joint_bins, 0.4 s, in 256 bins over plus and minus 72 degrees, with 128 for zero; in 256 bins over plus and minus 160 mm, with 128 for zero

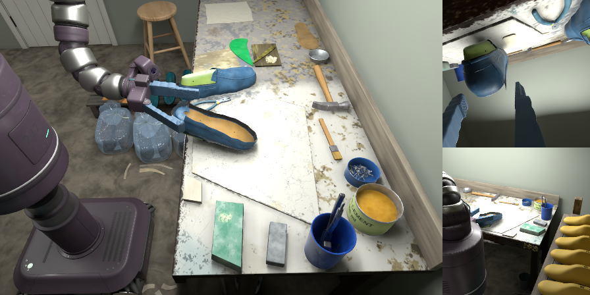R joints -46 30 -17 32 84 -29 41, 541 161 146, 99 -11 -9, 11 99 8, 116. Torso joints 185. Camera 630 -507 681, -2 65 -76, 100 -1 -3

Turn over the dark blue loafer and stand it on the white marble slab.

130 129 128 128 127 127 127 255 128
